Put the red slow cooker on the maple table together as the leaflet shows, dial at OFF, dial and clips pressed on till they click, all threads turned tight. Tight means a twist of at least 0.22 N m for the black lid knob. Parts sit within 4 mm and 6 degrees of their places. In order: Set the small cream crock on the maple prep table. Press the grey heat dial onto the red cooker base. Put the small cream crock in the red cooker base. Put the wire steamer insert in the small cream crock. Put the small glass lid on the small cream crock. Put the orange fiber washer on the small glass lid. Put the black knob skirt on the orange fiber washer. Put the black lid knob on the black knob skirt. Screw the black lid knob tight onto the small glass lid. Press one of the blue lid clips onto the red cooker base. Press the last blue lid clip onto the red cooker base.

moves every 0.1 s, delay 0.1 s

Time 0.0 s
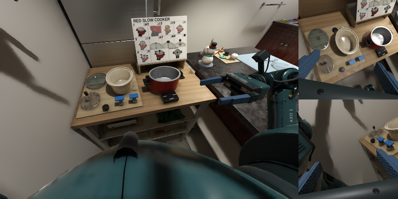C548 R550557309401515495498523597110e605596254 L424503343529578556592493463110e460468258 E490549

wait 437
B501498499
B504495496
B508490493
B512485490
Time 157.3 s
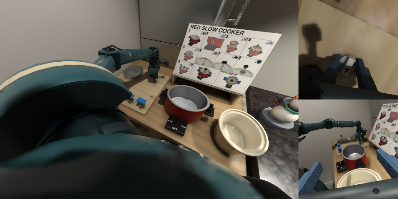C548 R620540280425517563564500576110e611569204 L513622406513599496469500405032e458552353 E550549

hold
hold
hold
hold
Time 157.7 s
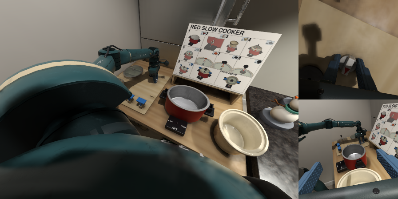C548 R620540280425517563564500576110e611569204 L513622406513599496469500405032e458552353 E550549

hold
hold
hold
hold
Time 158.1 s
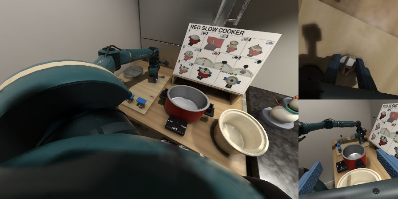C548 R620540280425517563564500576110e611569204 L513622406513599496469500405032e458552353 E550549

hold
hold
hold
hold
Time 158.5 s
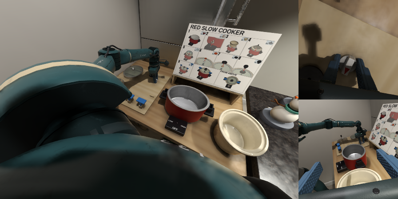C548 R620540280425517563564500576110e611569204 L513622406513599496469500405032e458552353 E550549

hold
hold
hold
hold
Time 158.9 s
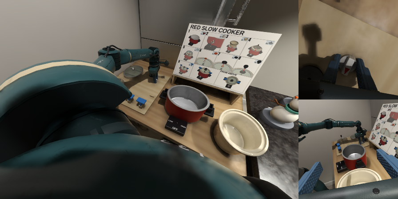C548 R620540280425517563564500576110e611569204 L513622406513599496469500405032e458552353 E550549

hold
hold
hold
hold
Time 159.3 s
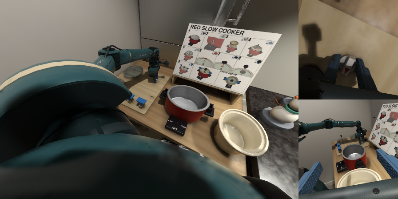C548 R620540280425517563564500576110e611569204 L513622406513599496469500405032e458552353 E550549

hold
hold
hold
hold
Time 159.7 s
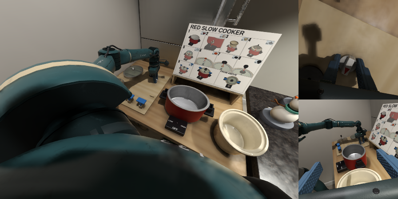C548 R620540280425517563564500576110e611569204 L513622406513599496469500405032e458552353 E550549

L501485498500499500500
L501469494500496500500
L502458486500491500500
L504454477499486500500
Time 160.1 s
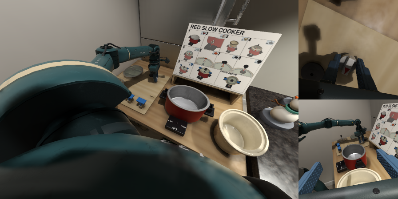C548 R620540280425517563564500576110e611569204 L513613404513599497473500404032e453547353 E550549

L505452473499484500500
L505453472500483500500
L505454470500482500500
L505455468499482500500
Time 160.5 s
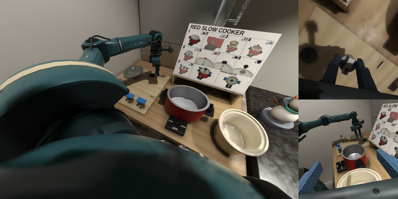C548 R620540280425517563564500577110e611569204 L515593393514599500497501400032e444541351 E550549

L505462463499481500500
L504470457499481500500
L503480451499481500500
L503488447499481500500
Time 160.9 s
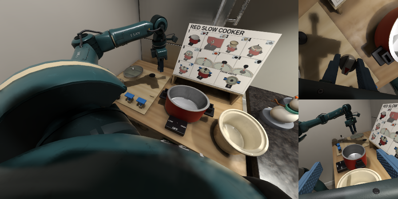C548 R620540280425517563564500577110e611569204 L517578376514599504525500403032e440538350 E550549

L503495445499482501500
L503499444499483500500e500496501
L505500444499483500500e505496502
L507500445499482500500
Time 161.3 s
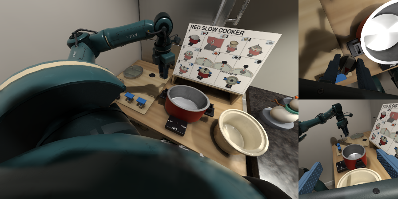C548 R620540280425517563564500577110e611569204 L519575352512599508550501413032e439537350 E550549

L511500446499482500500
L515502446499483500500
L517509449499482500500
L517518453499481500500
